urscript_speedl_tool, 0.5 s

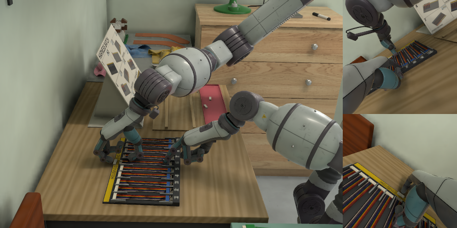R -134 689 1129, 9 100 0, -99 9 -6, 26, tips 24 26 133, 25 90 135, 9 54 93. L 88 688 1098, -7 100 1, 100 7 -2, 0, tips 44 -96 117, 41 -145 146, 7 -50 81. Base. Camera 697, 1 42 91, 100 -3 0

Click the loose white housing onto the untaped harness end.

speedl(in_tool([0.003, -0.019, 0.002, 0.00, 0.00, 0.00]), a=5) # right
rq_move(199) # right
set_thumb([0.000, 0.000, 0.000]) # right
set_index([0.000, 0.000, 0.000]) # right
set_middle([0.000, 0.000, 0.000]) # right
speedl(in_tool([0.000, 0.000, 0.000, 0.00, 0.00, 0.00]), a=5) # left
rq_move(255) # left
set_thumb([0.000, 0.000, 0.000]) # left
set_index([-0.002, 0.010, 0.000]) # left
set_middle([0.000, 0.000, 0.000]) # left
set_base([0.000, 0.000, 0.000])
